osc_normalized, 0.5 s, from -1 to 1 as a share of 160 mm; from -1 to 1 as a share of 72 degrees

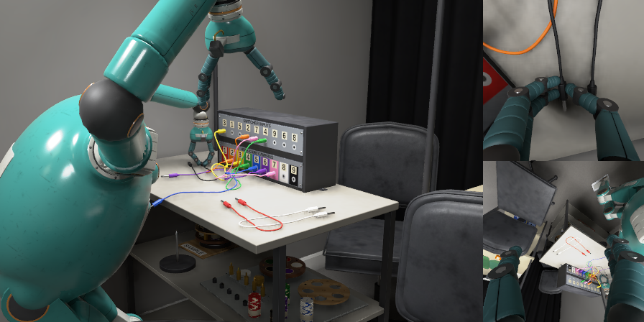R 280 -402 392, 25 25 -94, -83 55 -7, 126, tips 0 -75 146, 12 74 147, -12 74 147. L 449 617 17, 0 5 -100, -98 19 0, 7, tips 0 11 144, 12 -13 146, -12 -13 147. Base. Camera -17 -1315 490, 30 92 -23, 95 -31 0

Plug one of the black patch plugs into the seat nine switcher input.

[0.000, 0.000, 0.000, 0.000, 0.000, 0.000, -1.00, 0.000, 0.000, 0.000, 0.000, 0.000, 0.000, 0.000, 0.000, 0.000, -0.016, -0.025, 0.099, 0.000, 0.000, 0.000, 1.00, 0.000, 0.000, 0.000, 0.000, 0.000, 0.000, 0.000, 0.000, 0.000, 0.000, 0.000, 0.000]
